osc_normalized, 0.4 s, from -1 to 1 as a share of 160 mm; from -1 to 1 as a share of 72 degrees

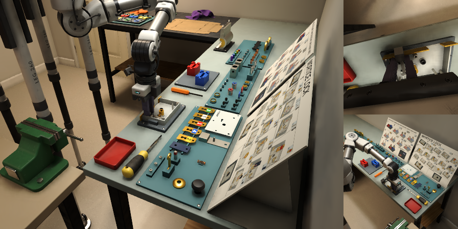R 565 -72 28, 0 1 -100, 2 100 1, 19. Camera 967 -725 529, -36 75 -56, 91 42 -2

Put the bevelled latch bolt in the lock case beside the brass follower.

[-0.002, -0.001, -0.007, 0.000, 0.000, 0.000, 0.38]
